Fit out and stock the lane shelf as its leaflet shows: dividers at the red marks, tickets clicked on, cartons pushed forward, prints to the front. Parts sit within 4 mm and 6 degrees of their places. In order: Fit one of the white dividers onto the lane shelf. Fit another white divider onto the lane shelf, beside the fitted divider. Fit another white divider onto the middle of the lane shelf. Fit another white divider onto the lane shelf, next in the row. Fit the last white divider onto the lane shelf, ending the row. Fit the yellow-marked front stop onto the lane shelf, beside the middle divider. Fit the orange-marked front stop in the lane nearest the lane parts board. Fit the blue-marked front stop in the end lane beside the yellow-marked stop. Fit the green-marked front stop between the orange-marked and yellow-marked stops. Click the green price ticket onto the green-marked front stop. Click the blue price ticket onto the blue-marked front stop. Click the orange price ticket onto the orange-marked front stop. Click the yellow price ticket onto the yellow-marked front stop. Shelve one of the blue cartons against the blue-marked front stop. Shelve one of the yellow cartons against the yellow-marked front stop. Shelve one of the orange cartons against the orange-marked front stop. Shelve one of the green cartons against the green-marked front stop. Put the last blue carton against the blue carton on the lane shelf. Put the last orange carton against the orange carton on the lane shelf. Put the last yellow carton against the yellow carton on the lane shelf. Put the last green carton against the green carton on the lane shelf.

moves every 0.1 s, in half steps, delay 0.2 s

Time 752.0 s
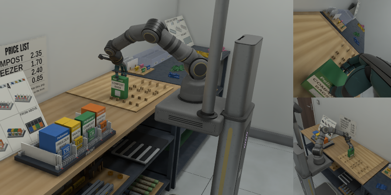C522 R475658720500600500550500587034t513516604i518562605m503562605e515578646

R451402437497472497500
R439400424495466496500
R434398415496462494500
R433400413496460494500
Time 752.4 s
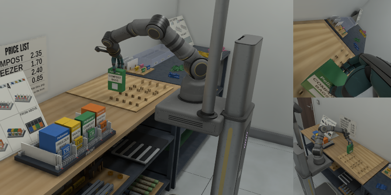C522 R468644712502600499538500592034t513516604i517562605m503562605e520572643

R433402408496460494500
R434406404495460496500
R435412398495458496500
R438420391495456496500
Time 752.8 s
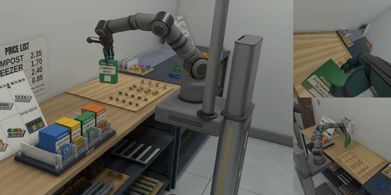C522 R457628698505600498518501598034t513516604i517562605m503562605e524569641

R439428383495454496500
R442438377495454496500
R444446372496454498500
R449454369496452498500
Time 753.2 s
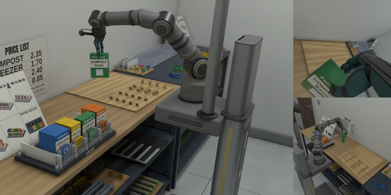C522 R448617680508600497494503600034t513516604i517562605m503562605e525568638

R454460365498452499500
R460464361497452501500
R465470359497452501500
R471478355497452501500
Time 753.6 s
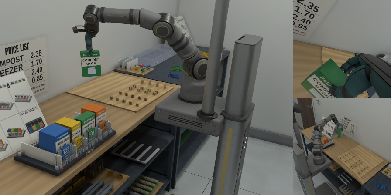C522 R440610659509600499469504595034t513516604i517562605m503562605e524570634

R477484355497452503500
R484494354498452504500
R491504355498452506500
R495516354498454506500
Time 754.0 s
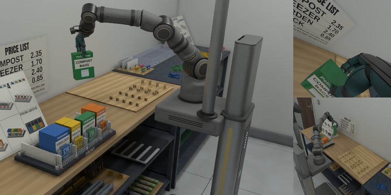C522 R435607636509600500445505584034t513516604i517562605m503562605e525572629

R503528356498454506500
R509540358497456507500
R513552362497456507500
R517558370497460507500t501522494
